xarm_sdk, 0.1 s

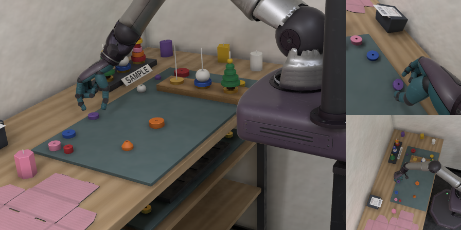R 680 -1 888, -9 15 -98, 87 49 0, 26, tips 15 18 125, 15 75 126, 6 43 74, -10 40 66, -21 39 60. Base. Camera -330 1080 1504, 51 -75 -41, -84 -54 -7
arm.set_servo_cartesian([679.7, -0.8, 888.1, -180.0, -10.0, 119.3])
arm.set_gripper_position(232)
arm.move_thumb(15.3, 18.0, 124.5)
arm.move_index(15.4, 75.1, 125.7)
arm.move_middle(6.4, 43.3, 74.2)
arm.move_ring(-9.8, 40.3, 65.9)
arm.move_little(-21.4, 38.9, 59.7)
base.move(0.0, 0.0, 0.0)

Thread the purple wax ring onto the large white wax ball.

arm.set_servo_cartesian([680.4, -0.5, 885.5, -180.0, -10.0, 119.4])
arm.move_thumb(15.5, 17.9, 124.5)
arm.move_index(15.2, 75.7, 124.8)
arm.move_middle(6.4, 43.3, 74.1)
arm.move_ring(-9.6, 40.4, 66.6)
arm.move_little(-21.1, 38.9, 60.4)
base.move(-0.1, 0.0, 0.0)
